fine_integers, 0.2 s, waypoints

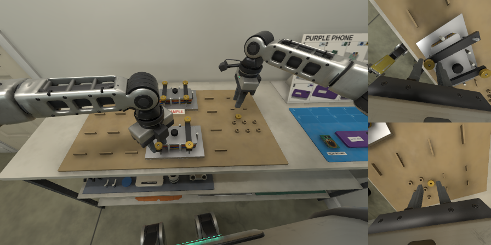R 496 -293 107, 0 0 -100, 97 -25 0, 33. L 358 30 90, 0 0 -100, 62 -79 0, 33. Base. Head -10 50. Camera 116 -13 475, 63 -11 -77, -17 -99 0
49612,-29324,10724,24789,19298,-9,3324,35830,2985,9012,29686,10216,18,3336,0,0,0,-1689,8711

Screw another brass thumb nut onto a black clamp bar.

49609,-29326,10722,24788,19298,-9,3324,35829,2984,8912,26410,16981,25,3336,-1,3,-2,-1688,8708
